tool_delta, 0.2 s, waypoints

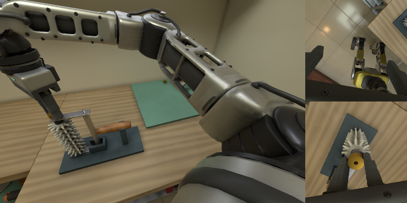R -259 212 238, 0 100 0, -85 0 52, 26. L -396 -30 -27, 0 100 0, 70 0 72, 110. Base. Head -46 37. Camera 1271, 0 60 80, 100 0 0

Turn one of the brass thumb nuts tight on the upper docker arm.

R501500500500500559495 L500499500 B500500500
